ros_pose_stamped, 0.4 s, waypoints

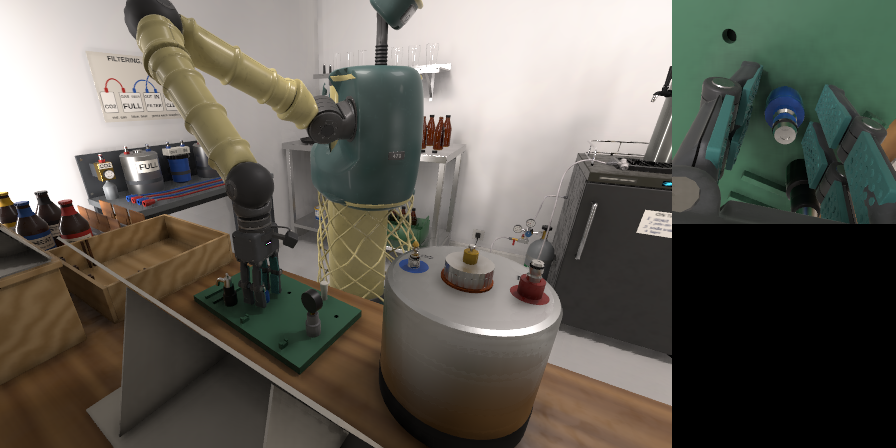R 564 -504 842, 1 0 -100, 74 -67 1, 42. Camera 1137 -520 1219, -88 28 -38, 31 95 -1
pose: {position: {x: 0.5640, y: -0.5035, z: 0.8423}, orientation: {x: 0.914, y: 0.406, z: 0.002, w: 0.002}}
gripper: {position: 0.0421}

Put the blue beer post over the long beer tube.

pose: {position: {x: 0.5646, y: -0.5043, z: 0.8415}, orientation: {x: 0.916, y: 0.402, z: 0.005, w: 0.004}}
gripper: {position: 0.0121}
